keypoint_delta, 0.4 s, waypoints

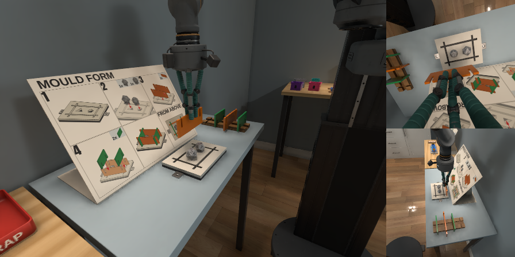R -11 181 550, 1 100 2, -4 2 -100, 11. Camera 307, -1 39 92, 100 3 0

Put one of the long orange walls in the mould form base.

R485544456500501489501500510
